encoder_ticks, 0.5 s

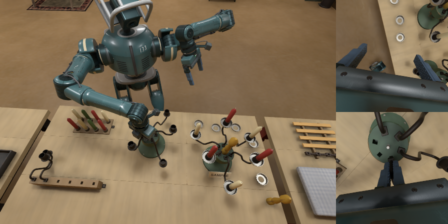R joints 107 11 -105 71 -71 85 -74, 525 -29 168, 0 0 -100, 75 66 0, 8. L joints 152 61 -114 132 -72 104 109, 328 287 311, 30 30 -91, 72 -69 1, 110. Torso joints 338. Base. Camera 851 -12 846, -54 16 -83, 27 96 1
3262,2174,856,2856,1243,3017,1204,8,3780,2743,752,3548,1230,3234,3285,110,338,0,0,2048

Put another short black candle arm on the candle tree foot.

3247,2175,850,2861,1233,3001,1207,22,3779,2743,752,3548,1230,3234,3285,110,338,0,0,2048
